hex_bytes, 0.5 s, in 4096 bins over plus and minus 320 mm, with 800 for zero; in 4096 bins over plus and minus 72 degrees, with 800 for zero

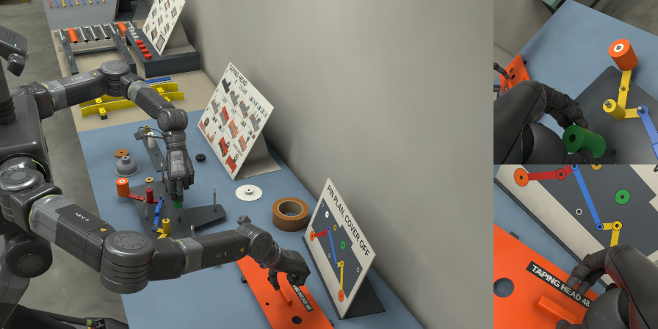R 109 990 914, 0 100 0, 93 0 38, 38, tips 15 20 124, 24 73 125, 6 73 125, -10 40 66, -21 39 60. L -205 930 1212, 1 100 0, -21 0 98, 21, tips 15 -27 124, 24 -63 125, 6 -64 125, -10 -43 56, -22 -42 51. Base. Camera 1063, 0 56 83, 100 -1 0

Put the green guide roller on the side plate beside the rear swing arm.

80080080080080080098B80080080080080080080080080080080080080080080080380282E800800800EE7800800800800800800800800800800800800800800800800800800
